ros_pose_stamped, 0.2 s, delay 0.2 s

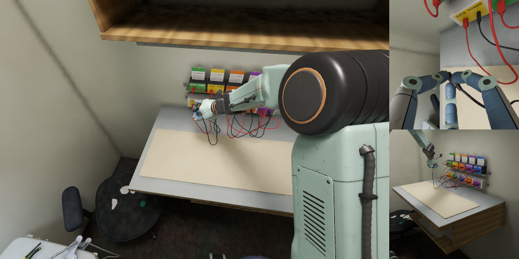R 597 287 1019, 46 57 -68, -45 -52 -73, 11, tips 0 -19 147, 10 -1 143, -11 -1 143. Base. Head 8 50. Camera 46 221 1555, 64 9 -77, 14 -99 0
pose: {position: {x: 0.5972, y: 0.2872, z: 1.0191}, orientation: {x: -0.861, y: 0.317, z: -0.127, w: 0.376}}
gripper: {position: 0.0106}
thumb: {thumb_x: 0.0000, thumb_y: -0.0190, thumb_z: 0.1466}
index: {index_x: 0.0101, index_y: -0.0014, index_z: 0.1429}
middle: {middle_x: -0.0108, middle_y: -0.0009, middle_z: 0.1434}
base: {forward: 0.0000, left: 0.0000, turn_left: 0.000}
head: {pan: 0.141, tilt: 0.871}

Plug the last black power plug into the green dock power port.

pose: {position: {x: 0.6334, y: 0.2891, z: 1.0297}, orientation: {x: -0.805, y: 0.445, z: -0.185, w: 0.346}}
gripper: {position: 0.0086}
thumb: {thumb_x: 0.0000, thumb_y: -0.0190, thumb_z: 0.1467}
index: {index_x: -0.0090, index_y: -0.0029, index_z: 0.1321}
middle: {middle_x: 0.0081, middle_y: -0.0031, middle_z: 0.1323}
base: {forward: 0.0000, left: -0.0001, turn_left: 0.000}
